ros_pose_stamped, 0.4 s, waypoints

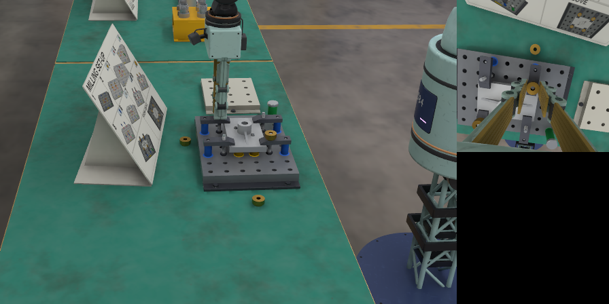R 726 40 98, 1 0 -100, 2 -100 0, 28. Camera 902 1644 904, -11 -86 -50, -99 11 3
pose: {position: {x: 0.7258, y: 0.0402, z: 0.0984}, orientation: {x: 1.000, y: 0.009, z: 0.003, w: 0.001}}
gripper: {position: 0.0282}

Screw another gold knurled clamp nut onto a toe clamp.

pose: {position: {x: 0.7249, y: 0.0397, z: 0.0964}, orientation: {x: 0.950, y: -0.313, z: 0.001, w: -0.001}}
gripper: {position: 0.0000}
